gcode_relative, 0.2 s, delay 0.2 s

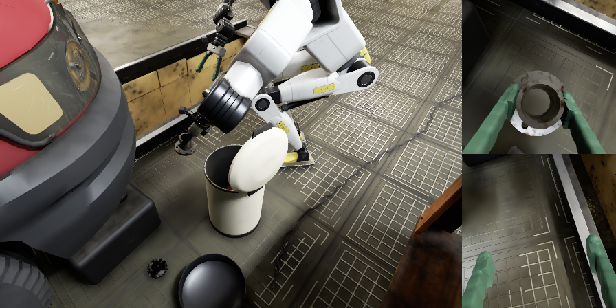R 481 -198 402, 44 37 -82, 65 -76 0, 124. L 573 228 306, 52 -23 -82, -43 -90 -2, 53. Camera 414 1101 1083, -4 -71 -71, -100 5 0

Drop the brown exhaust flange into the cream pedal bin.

T2 G91 G1 X-8.9 Y12.5 Z35.7 A0.6 B-0.4 C-8.1 S43.3
